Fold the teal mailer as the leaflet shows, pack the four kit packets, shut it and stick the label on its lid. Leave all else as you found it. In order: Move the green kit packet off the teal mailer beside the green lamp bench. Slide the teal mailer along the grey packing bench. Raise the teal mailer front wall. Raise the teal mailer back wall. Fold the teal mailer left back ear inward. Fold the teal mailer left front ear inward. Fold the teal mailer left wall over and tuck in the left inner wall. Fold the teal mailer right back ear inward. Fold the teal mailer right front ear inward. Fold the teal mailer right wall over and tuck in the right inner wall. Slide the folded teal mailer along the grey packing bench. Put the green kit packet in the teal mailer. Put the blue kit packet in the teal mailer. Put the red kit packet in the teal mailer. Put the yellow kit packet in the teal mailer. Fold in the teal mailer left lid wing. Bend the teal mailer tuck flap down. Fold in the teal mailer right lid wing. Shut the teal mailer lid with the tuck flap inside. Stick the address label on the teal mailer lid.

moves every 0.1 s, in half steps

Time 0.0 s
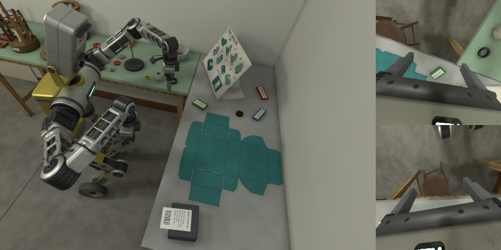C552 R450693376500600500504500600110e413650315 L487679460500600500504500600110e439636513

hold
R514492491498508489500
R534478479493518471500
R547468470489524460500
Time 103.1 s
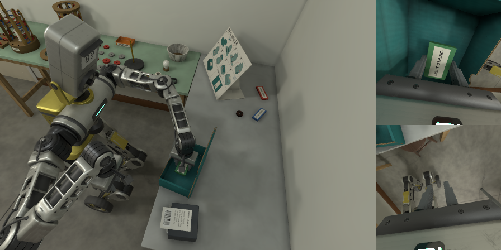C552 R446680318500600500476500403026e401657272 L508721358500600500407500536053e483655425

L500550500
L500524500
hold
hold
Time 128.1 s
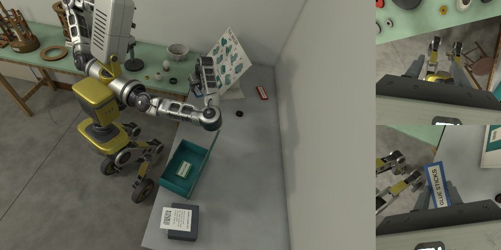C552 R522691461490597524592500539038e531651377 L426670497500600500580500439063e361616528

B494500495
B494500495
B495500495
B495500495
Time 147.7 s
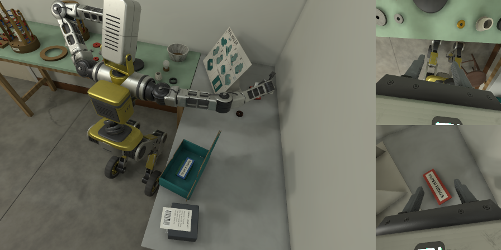C552 R627709494517567572597500477072e552672421 L417679510500600500593500463063e346626522

R483486503503470501500
R494496502
hold
hold
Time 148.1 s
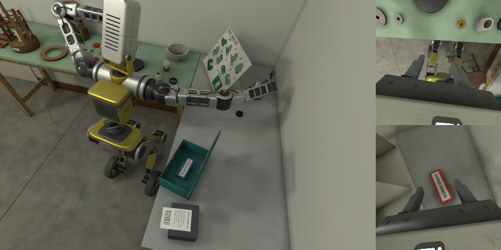C552 R625708495511567574599500485072e553672425 L417679510500600500593500463063e346626522

R503530512
R504556526499500498500
R503560527
R502548522
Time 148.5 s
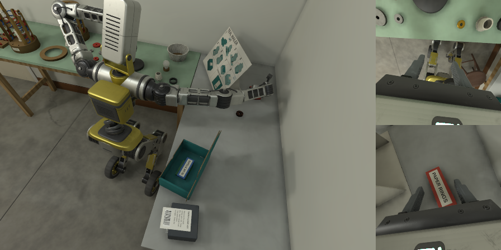C552 R626719499511567573599500485072e553674430 L417679510500600500593500463063e346626522

R503540517
R502532515
R501518509
hold
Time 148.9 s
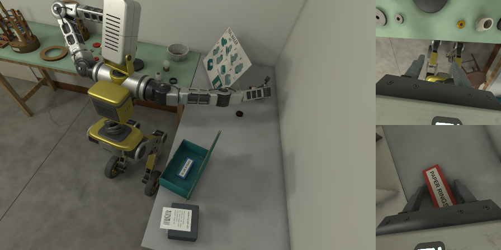C552 R626724502511567574599500485072e553677435 L417679510500600500593500463063e346626522

R500500500
hold
R500500500500500500497
hold
R500500500500500500497
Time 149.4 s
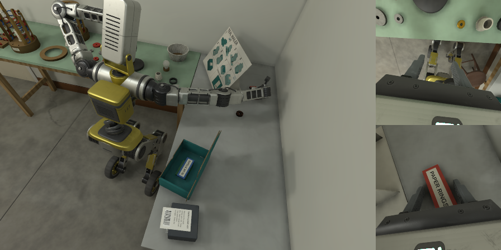C552 R626724502511567574599500485066e553677435 L417679510500600500593500463063e346626522

hold
R500500500500500500497
hold
R500500500500500500497
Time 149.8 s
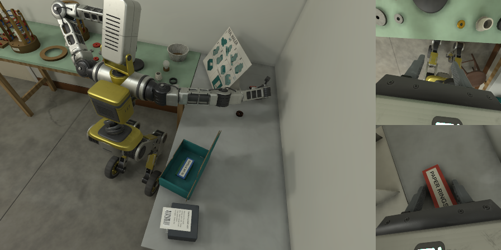C552 R626724502511567574599500485060e553677435 L417679510500600500593500463063e346626522

hold
R500500500500500500497
hold
R500500500500500500497
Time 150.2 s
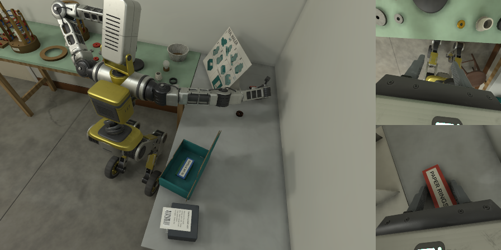C552 R626724502511567574599500485054e553677435 L417679510500600500593500463063e346626522

hold
R500500500500500500497
hold
R500500500500500500497
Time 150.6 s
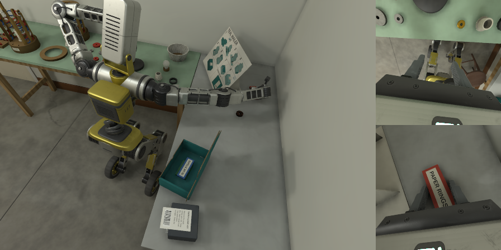C552 R626724502511567574599500485048e553677435 L417679510500600500593500463063e346626522

hold
R500500500500500500497
hold
R500500500500500500497
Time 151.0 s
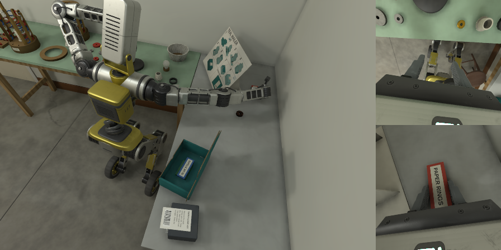C552 R626724502511567574599500485044e553677435 L417679510500600500593500463063e346626522

hold
hold
hold
R499446498
R497392495
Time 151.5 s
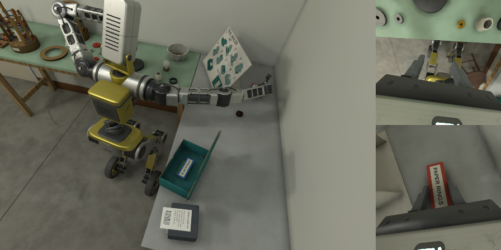C552 R626716502511567574599500485044e553676434 L417679510500600500593500463063e346626522

R494372487
R491376482501498502500
R487378482
R481378486498498501500e492450498
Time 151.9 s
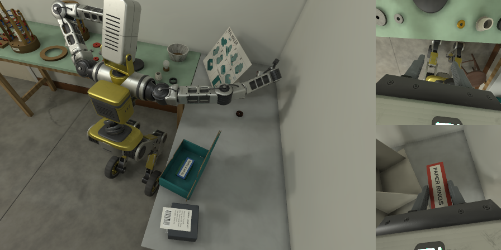C552 R623689498510567574599500486044e553666429 L417679510500600500593500463063e346626522

R475378490
R467378493498500501500
R456384497495500503500
R446390504493500504500
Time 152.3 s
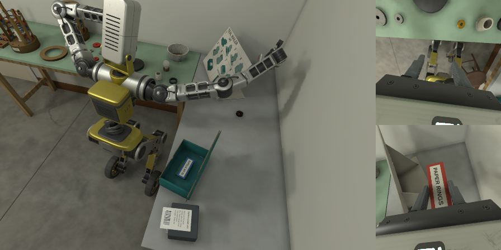C552 R615662497509569572599501486044e551655430 L417679510500600500593500463063e346626522

R430400513490502504500
R416416520489502505500
R402440529485502507500
R391462534481504507500e488474489
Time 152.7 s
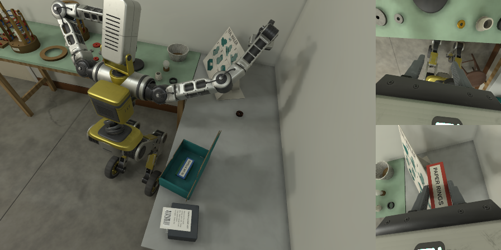C552 R596646502508577564599504484044e548647429 L417679510500600500593500463063e346626522

R385484535479504508500e488478489
R379500534479504508500
R380518527478506507500
R379530522477506508500
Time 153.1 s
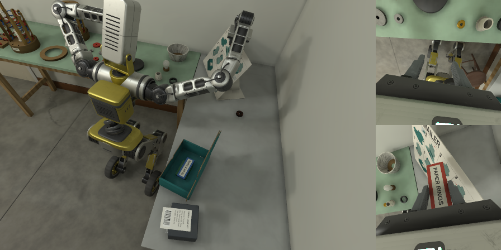C552 R569647508507586550598505478044e546643427 L417679510500600500593500463063e346626522

R379538515477506508500
R380546509477506508500e494486506
R383552503477506508500e493484507
R384554500477506508500e491482515
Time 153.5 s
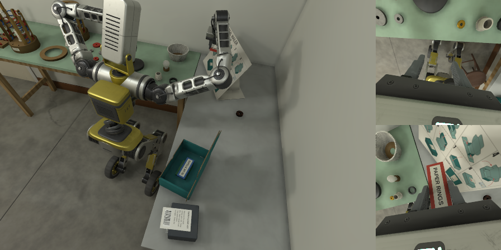C552 R543657510505594533596505472044e545641428 L417679510500600500593500463063e346626522

R385558497474506507500
R386558496474506507500
R386558496475506506500
R386560496475508506500e477466546
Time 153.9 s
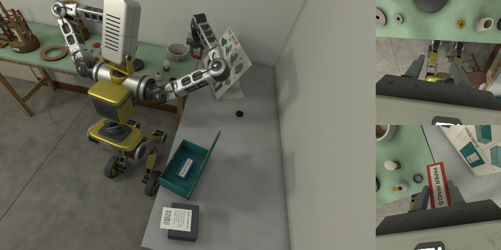C552 R518670509503599514594502467044e542636435 L417679510500600500593500463063e346626522

R386560496474508507500e470464554
R395556498475508506500e469468560
R435534498486504504500
R477510501
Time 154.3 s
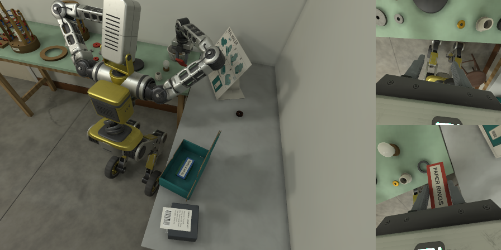C552 R500680508501600500593499462044e536629446 L417679510500600500593500463063e346626522

R498500501
hold
hold
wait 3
R501498502
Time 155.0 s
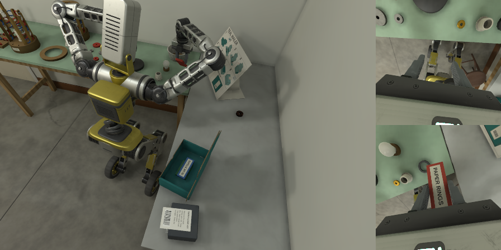C552 R501680508500600500593500463044e536629446 L417679510500600500593500463063e346626522

hold
hold
hold
B500500496
B501500483
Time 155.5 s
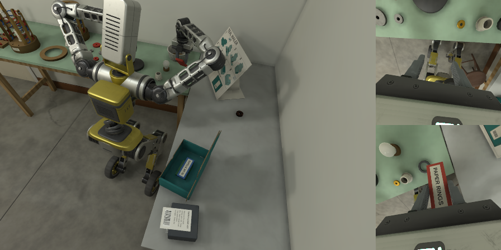C552 R501679508500600500593500462044e536629445 L417679510500600500593500462063e346626522

B503500466
R502502499 B504500451
L503500501 B505500441
B505500436
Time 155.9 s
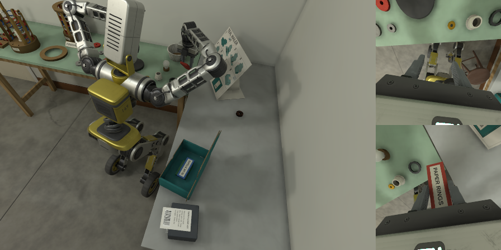C552 R510679498500600500587500450044e536629431 L427679511500600500587500450063e359626534

B505499437
B505499443
B504500454
B502500470
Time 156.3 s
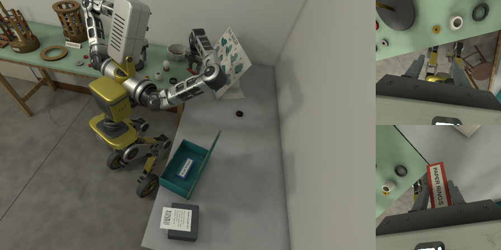C552 R519680484500600500576500436044e533629413 L441679511500600500577500436063e377626545

B500500487
R498498501 L497500499 B496500502
B488500512
B478500520
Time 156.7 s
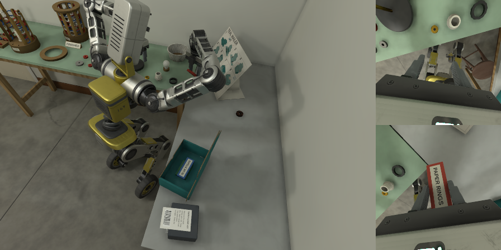C552 R518679482500600500576500435044e532629411 L440679510500600500576500435063e376626544

B468499527
B460499534
R500500500 B453498540
R498500501 L498500501 B446498545
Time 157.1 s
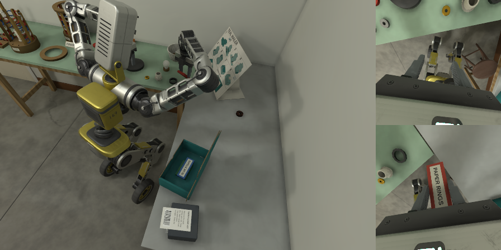C552 R504679478500600500582500443044e524629409 L422679498500600500582500443063e356626525

B441497550
B437497554
B434497556
B433497557
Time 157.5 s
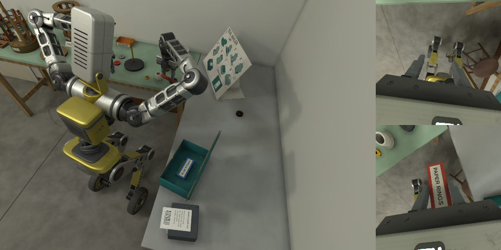C552 R480679468500600500590500457044e512629404 L397679474500600500590500457063e327626491

B433496558
B435496557
B437497554
L500500500 B441497550
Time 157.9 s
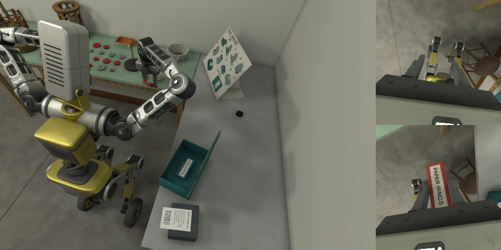C552 R458679454500600500596500473044e501629396 L375679446500600500596500474063e303626450

B446497546
B453498541
B461499534
L501500502 B469499527
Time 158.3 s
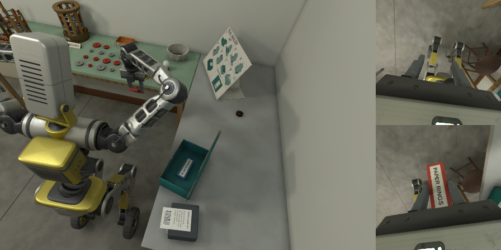C552 R444679441500600501599500486044e493629389 L363679422500600500599500486063e291626417

B478500519
R503500501 B487500511
hold
B500500495
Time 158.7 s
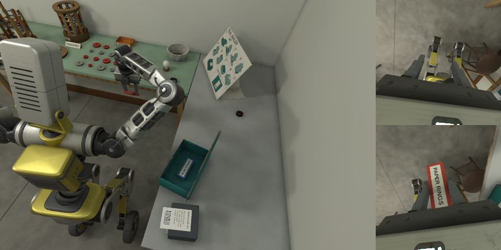C552 R440679437500600501599500490044e492629387 L359679415500600500600500490063e288626407

B502500486
B503500477
R502500499 L503500501 B504500469
B504500462
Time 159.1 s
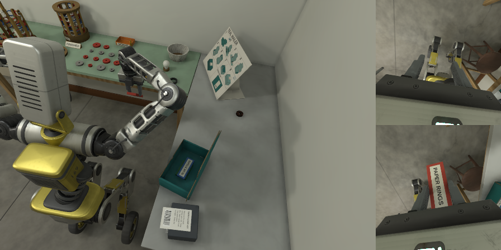C552 R446679434500600500599500483044e494629381 L364679418500600500599500484063e292626415

B504500455
B505500447
B507500441
B508499436
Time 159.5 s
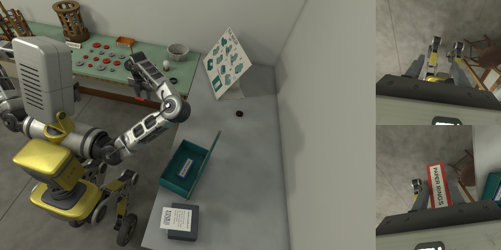C552 R458679426500600500595500468044e497629365 L375679422500600500595500468063e303626431

R502500499 B508499431
B508499426
B508500423
B509500422
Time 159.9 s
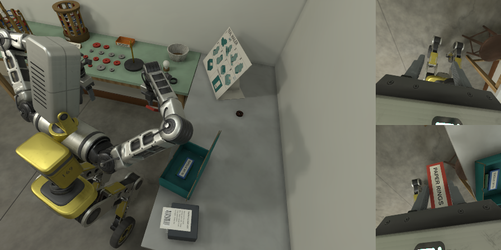C552 R474679411500600500585500448044e498629343 L392679426500600500585500448063e324626450

B509499420
B509499419
R500500500500502500500 B509499420
L500500500 B509499422
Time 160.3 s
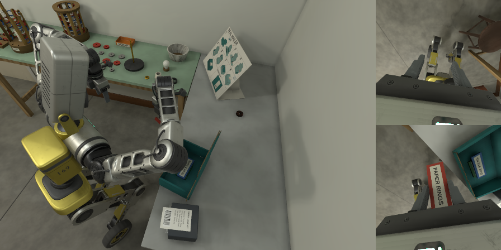C552 R486679390500600500569500428044e493629319 L411679426500600500570500428063e351626466

R500500500 B509500424
B509500427
B508500430
B507499435
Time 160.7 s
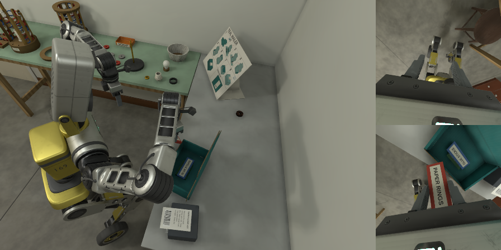C552 R493679370500600500551500414044e484629298 L428679421500600500552500414063e378626474

B507499441
B506500448
B505500454
R498500501 B504500461
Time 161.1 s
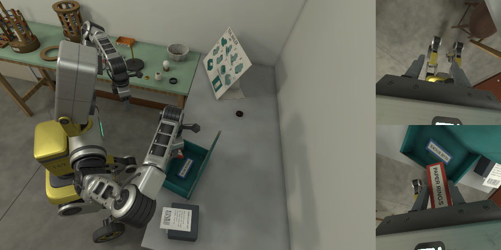C552 R495679354500600500536500407044e474629285 L439679416500600500537500407063e399626476

B504500469
R501500502498498501500 L498500501 B503500477
B502500486
R499500503 B500500494
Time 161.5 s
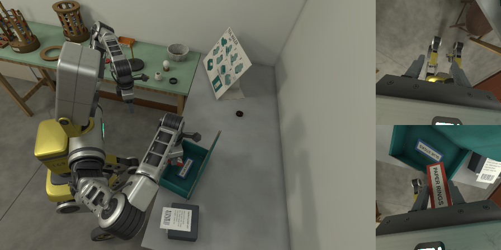C552 R495679347500600500529500404044e469629280 L444679413500600500530500405063e408626476

hold
hold
hold
R514518510515482490500
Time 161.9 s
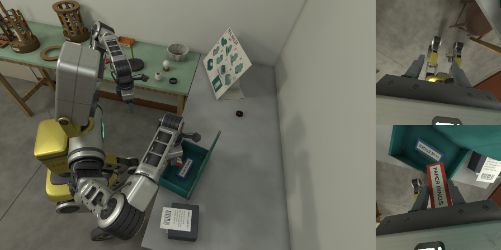C552 R495679347500600500529500404044e469629280 L443679413500600500530500404063e408626476

R526536522532464480500
R529542524537458476500
R530540526535458473500
R530538526535458469500
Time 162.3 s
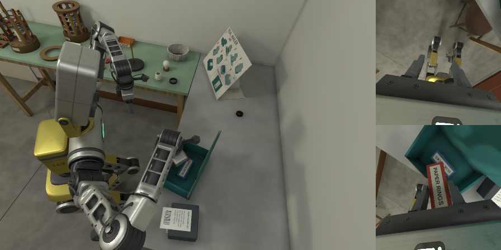C552 R501688352513596526557514419044e470641270 L443679413500600500530500404063e408626476

R531538523532460465500
R531536523531464464500
R531536523530464462500
R534532521528466458500e484552467
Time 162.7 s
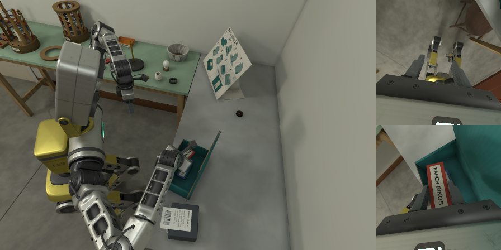C552 R508696358526580554582511443044e468655261 L443679413500600500530500404063e408626476

R536526515525472458500e483542473
R521512508516482473500
R507504503
R501500502
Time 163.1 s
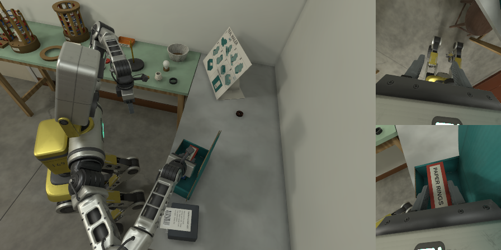C552 R513700360532567567590500457044e466660257 L443679412500600500530500404063e409626476

hold
hold
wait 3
R498500501
hold
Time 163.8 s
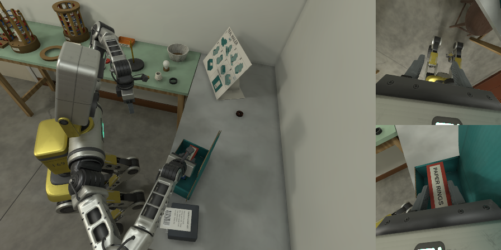C552 R513700360532567567590500456044e466660257 L443679413500600500530500404063e409626476

hold
hold
R501530497
R501558497
R501566497
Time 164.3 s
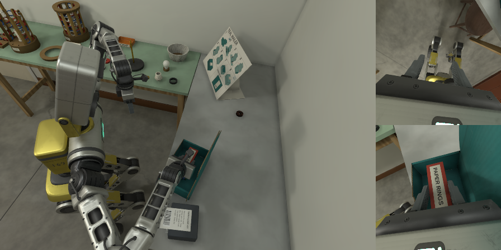C552 R513706360532567567590500456044e466662257 L443679413500600500530500404063e409626476

R500560500e507526500
R500546500e507518503
R500530500e505508504
R500512500e503504501
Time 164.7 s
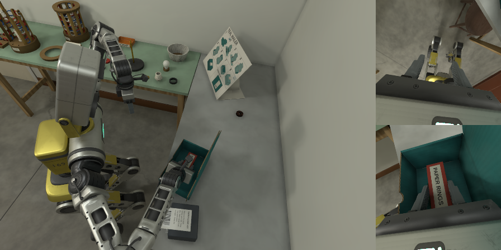C552 R513716360532567567590500456044e468666258 L443679413500600500530500404063e408626476

hold
hold
hold
R500502500500500500511
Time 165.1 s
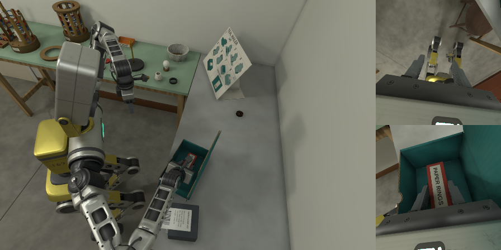C552 R513717360532567567590500456044e468666258 L443679413500600500530500404063e409625476

hold
hold
hold
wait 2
R500490500
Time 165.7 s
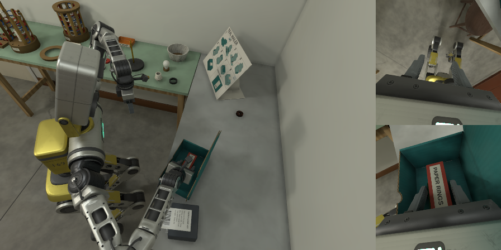C552 R513717360532567567590500456055e468666258 L443679413500600500530500404063e409625476

R500446500
R499400498500502500500
R492380495498508504500
R485382491495516508500e490460504
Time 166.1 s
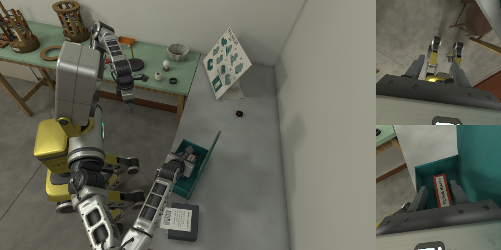C552 R512695359534568565588501452055e465663257 L443679413500600500530500404063e409625476

R484382486494522509500e491448508
R485382481492526510500
R495384473493528511500
R505388466493528511500
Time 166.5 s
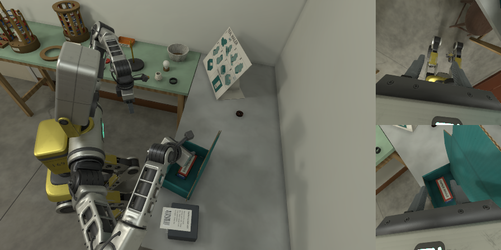C552 R510669353540574554576505436055e464652259 L443679413500600500530500404063e409626476

R519392455494530509500
R533400444494532509500e491452520
R550418430494534509500
R565442419494536509500
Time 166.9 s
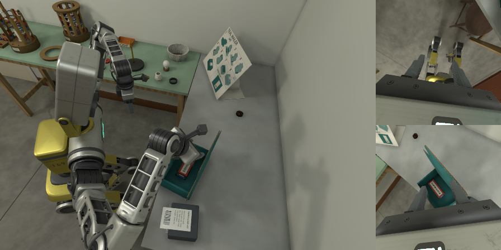C552 R518649340546579539558507419055e463642263 L443679413500600500530500404063e409626476

R575480410494536506500
R580512406493534504500
R581540408495532503500
R577556416497530502500e501522487
